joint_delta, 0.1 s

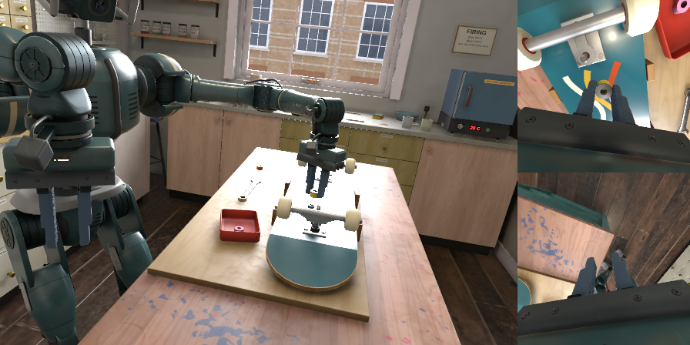R joints 125 46 -125 80 -65 87 -122, 519 -326 238, 0 0 -100, -53 -85 0, 26. L joints 88 45 -85 75 -92 94 114, 550 304 139, -1 1 -100, -100 9 1, 24. Torso joints 420. Base. Camera 946 -551 492, -53 78 -32, 81 58 10

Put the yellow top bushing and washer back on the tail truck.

R500500500499500501500500 L513441504438500512599476 B500500500
